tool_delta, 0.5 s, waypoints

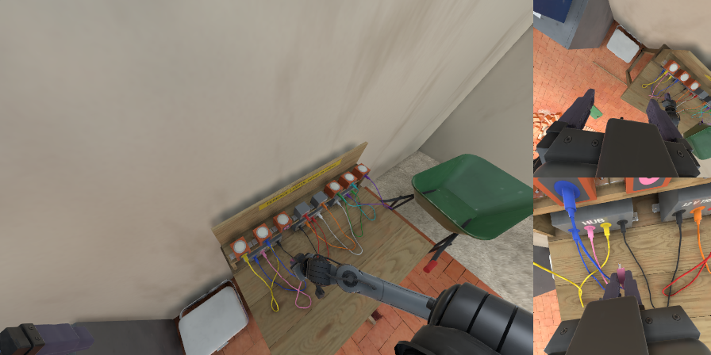R 120 812 176, -23 92 32, 81 0 58, 12. L -265 303 -67, 0 100 1, 53 -1 85, 94. Base. Camera 955, 0 79 62, 100 0 0

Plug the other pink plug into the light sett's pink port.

R583559497498500504488 L500500500500499502500 B500500500
